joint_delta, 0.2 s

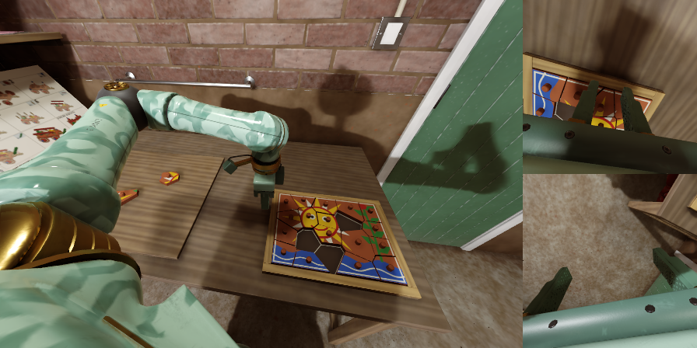R joints 100 78 -70 122 -129 132 -159, 402 -364 1000, 1 1 -100, 42 91 1, 110. L joints 111 56 -103 123 121 -98 38, 436 233 900, 1 -1 -100, 85 53 0, 31. Torso joints 243. Base. Head 37 42. Camera 175 50 1284, 59 45 -67, 60 -80 0

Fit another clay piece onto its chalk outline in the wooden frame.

R501500500500499501500500 L504613496553501474444500 B500500500
